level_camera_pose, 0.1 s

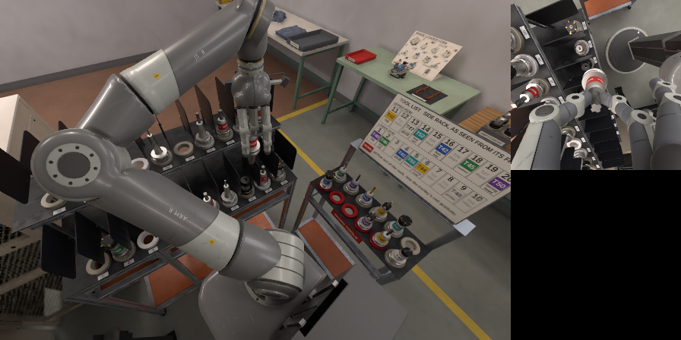R -13 414 489, -1 100 0, 18 0 -98, 9, tips 0 -18 175, 30 95 176, 0 15 178, -30 95 176. Base. Head -40 52. Camera 1841, 0 79 62, 100 0 0
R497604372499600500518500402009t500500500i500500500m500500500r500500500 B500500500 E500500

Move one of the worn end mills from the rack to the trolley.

R513604372500600500507500400000t500525488i500500499m500462478
